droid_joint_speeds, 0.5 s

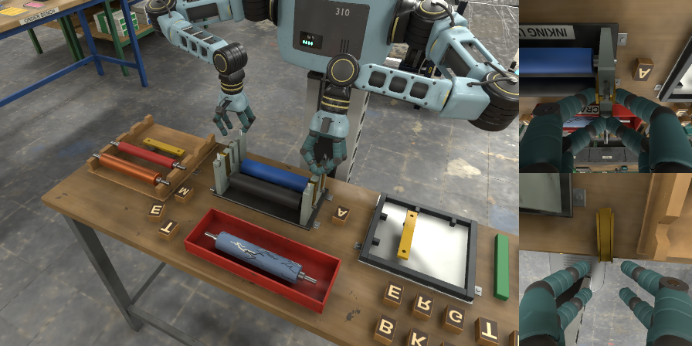R joints 74 64 -91 139 -106 85 -21, 314 -186 874, 0 0 -100, 11 -99 0, 34, tips 19 -25 131, 19 25 131, -19 25 131, -19 -25 131. L joints 73 45 -79 129 -124 94 171, 436 115 940, 41 1 -91, -1 100 1, 15, tips 18 16 130, 19 -16 131, -19 -5 127, -19 6 127. Torso joints 679. Base. Camera 1025 273 1469, -65 -35 -67, -46 89 -1

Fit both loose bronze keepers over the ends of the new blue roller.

[0.00, 0.00, -0.04, -0.01, -0.03, -0.03, 0.00, 0.69, 0.000, 0.000, 0.000, 0.000, 0.000, 0.000, 0.000, 0.000, 0.000, 0.000, 0.000, 0.000, 0.00, 0.00, 0.00, 0.00, 0.00, 0.00, 0.00, 1.00, 0.000, 0.000, 0.000, 0.000, 0.000, 0.000, 0.000, 0.000, 0.000, 0.000, 0.000, 0.000, 0.000, 0.000, 0.000, 0.000]
